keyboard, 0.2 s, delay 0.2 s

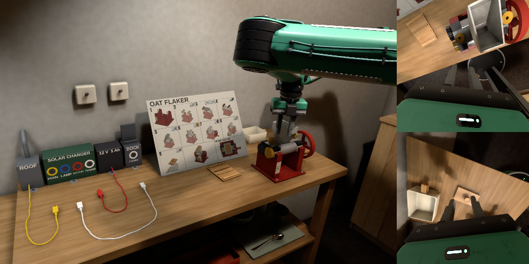R 435 494 1242, 0 100 -1, 84 -1 -54, 38. L 316 385 907, 0 100 1, 100 0 -5, 29. Base. Camera 1447, 1 40 92, 100 -3 0

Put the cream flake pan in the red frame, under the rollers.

R> r1 s1 L> a1 s1 B 0 1 -0.1
